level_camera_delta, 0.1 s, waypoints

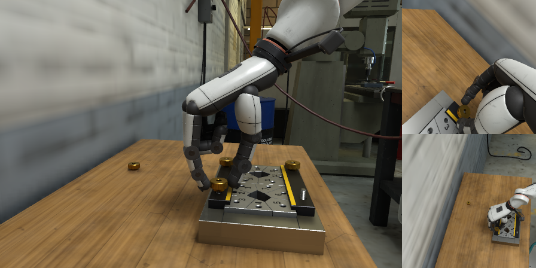R 27 166 470, -3 100 -1, -100 -3 -9, 15, tips 20 40 177, 30 88 179, 9 63 99, -14 58 88, -31 58 79. Base. Camera 243, 0 20 98, 100 -1 0

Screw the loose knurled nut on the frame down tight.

R501499500500500500487t485510500i514491500m500500500r500500499l500500499 B501500500
